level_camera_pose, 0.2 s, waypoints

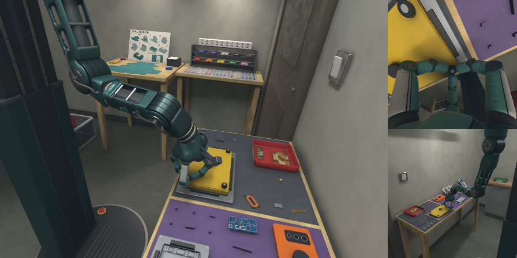R 8 435 482, -1 100 0, -95 -1 -30, 17, tips 0 -18 136, 15 8 136, -14 8 136. Base. Camera 1305, 3 48 88, 100 -6 0
R502609371499600500405499470017t500500500i500500500m500500500 B500500500

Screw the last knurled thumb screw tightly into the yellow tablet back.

R502609370500600499463499407026t500497501i504503500m496502500
